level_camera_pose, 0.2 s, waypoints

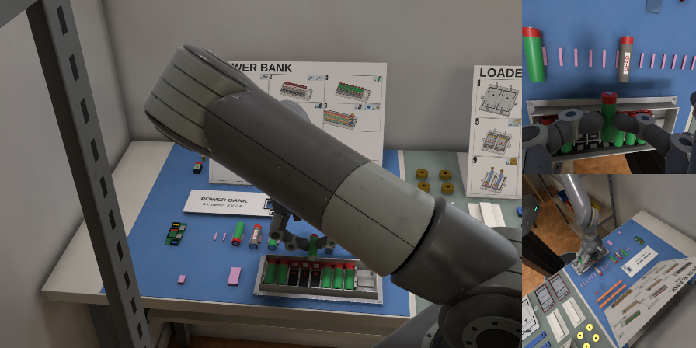R 64 807 900, 20 98 -2, 97 -20 -14, 11, tips 0 -19 158, 30 109 169, 0 15 160, -30 109 169. Base. Camera 860, -3 57 82, 100 5 0
R516702475520598498597480486011t500500500i500500500m500500500r500500500 B500500500

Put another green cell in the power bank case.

R516703466522597497596478485000t500503499m500497498
